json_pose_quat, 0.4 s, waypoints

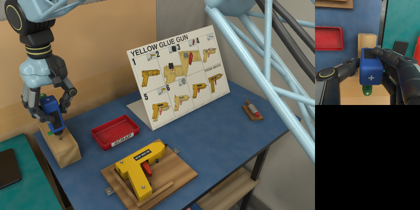R 886 57 937, 1 6 -100, 9 99 6, 36, tips 0 -27 175, 30 18 176, 0 33 179, -30 21 177. Camera 233 230 1407, 59 -53 -60, -67 -74 -1
{"arm": {"position": [0.886, 0.057, 0.937], "rotation": [0.003, 0.047, 0.998, 0.031], "gripper": 0.036, "thumb": [0.000, -0.027, 0.175], "index": [0.030, 0.018, 0.176], "middle": [0.000, 0.033, 0.179], "ring": [-0.030, 0.021, 0.177]}}

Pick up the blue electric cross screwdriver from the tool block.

{"arm": {"position": [0.886, 0.057, 0.982], "rotation": [0.002, 0.047, 0.998, 0.031], "gripper": 0.021, "thumb": [0.000, -0.013, 0.171], "index": [0.030, 0.017, 0.176], "middle": [0.000, 0.017, 0.175], "ring": [-0.030, 0.017, 0.175]}}
